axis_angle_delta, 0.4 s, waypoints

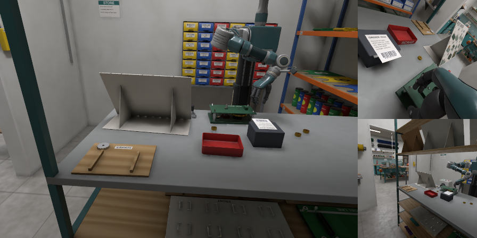R 503 -119 118, 1 0 -100, 33 -94 0, 36, tips 15 22 124, 24 72 126, 6 73 125, -10 40 66, -22 39 59. Base. Camera 1528 -601 455, -92 5 -39, 5 100 2

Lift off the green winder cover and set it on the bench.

position: -3.3 -5.1 -0.5; rotation: 0.01 0.02 -1.00 22.0; gripper: 3.6; thumb: 0.0 0.0 0.0; index: 0.0 0.0 0.0; middle: 0.0 0.0 0.0; ring: 0.0 0.0 0.0; little: 0.0 0.0 0.0
base: 0.0 0.0 0.0
